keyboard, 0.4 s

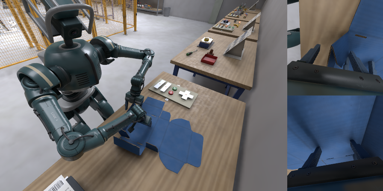R 30 679 501, 17 91 39, -92 0 39, 84. L -43 662 583, -12 95 -27, 91 0 -41, 84. Base. Camera 697, 3 67 74, 100 -5 0

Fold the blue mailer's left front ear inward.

L> d44 r29 s13
